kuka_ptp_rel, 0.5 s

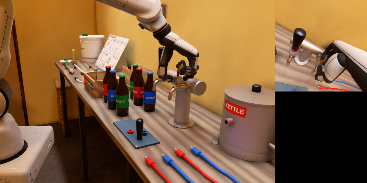R joints -15 8 100 -15 41 -4, 662 176 214, 0 -1 -100, 98 20 0, 21, tips 24 37 154, 24 97 157, 9 62 106, -14 57 94, -30 55 84. Torso joints 412. Base. Camera 449 -704 467, 7 95 -31, 100 -6 1

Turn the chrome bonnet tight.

PTP_REL {A1 6.52, A2 4.45, A3 -5.60, A4 26.69, A5 10.61, A6 -53.51}
